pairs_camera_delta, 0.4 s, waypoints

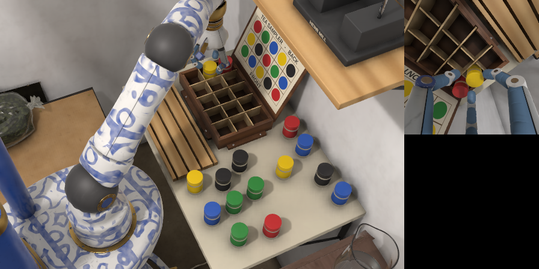R 26 -204 1487, 1 57 82, -64 -63 44, 49, tips 0 -33 147, 28 16 146, -28 16 147. Base. Camera 2054, 1 -57 -82

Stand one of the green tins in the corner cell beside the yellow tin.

position x=+40 y=+107 z=-87 rotation rx=-0.1 ry=-0.1 rz=+0.0 grip=+1 thumb thumb_x=+0 thumb_y=+0 thumb_z=+0 index index_x=+0 index_y=+0 index_z=+0 middle middle_x=+0 middle_y=+0 middle_z=+0 | base forward=+0 left=+0 turn_left=+0.0
